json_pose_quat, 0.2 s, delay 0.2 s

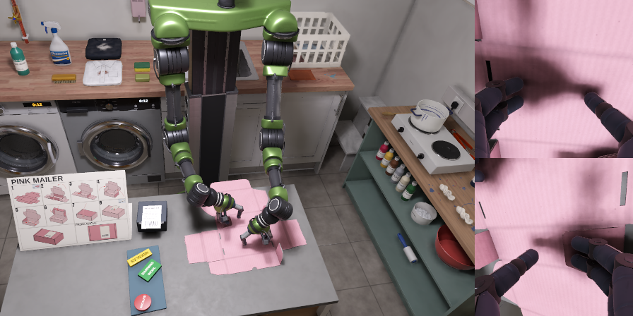R 480 -38 42, 4 39 -92, -10 -91 -39, 37, tips 0 -26 145, 12 28 147, -12 27 147. L 602 27 20, -4 1 -100, -5 -100 -1, 70, tips 0 44 145, 12 -43 146, -12 -42 147. Base. Camera 1364 -410 1354, -66 27 -70, 28 95 9
{"right": {"position": [0.480, -0.038, 0.042], "rotation": [0.200, -0.978, 0.053, -0.010], "gripper": 0.037, "thumb": [0.000, -0.026, 0.145], "index": [0.012, 0.028, 0.147], "middle": [-0.012, 0.027, 0.147]}, "left": {"position": [0.602, 0.027, 0.020], "rotation": [0.006, -0.999, 0.024, 0.021], "gripper": 0.070, "thumb": [0.000, 0.044, 0.145], "index": [0.012, -0.043, 0.146], "middle": [-0.012, -0.042, 0.147]}, "base": [0.000, 0.000, 0.000]}

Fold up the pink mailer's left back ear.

{"right": {"position": [0.482, -0.036, 0.032], "rotation": [0.195, -0.979, 0.054, -0.008], "gripper": 0.036, "thumb": [0.000, -0.027, 0.145], "index": [0.012, 0.026, 0.146], "middle": [-0.012, 0.029, 0.148]}, "left": {"position": [0.600, 0.028, 0.009], "rotation": [0.008, -0.999, 0.021, 0.028], "gripper": 0.072, "thumb": [0.000, 0.047, 0.146], "index": [0.012, -0.043, 0.147], "middle": [-0.012, -0.042, 0.146]}}
